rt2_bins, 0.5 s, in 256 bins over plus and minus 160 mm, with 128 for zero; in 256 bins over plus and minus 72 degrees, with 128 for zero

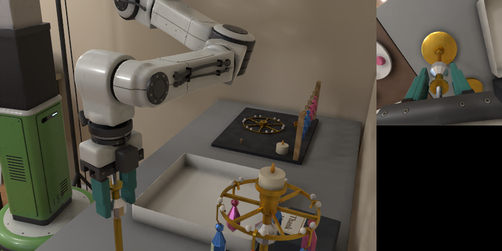R 493 -518 988, 0 0 -100, 41 91 0, 45. Base. Camera 759 -1019 1367, -24 89 -39, 96 27 1

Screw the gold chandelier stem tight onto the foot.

0 128 128 128 128 128 228 134 128 128 128
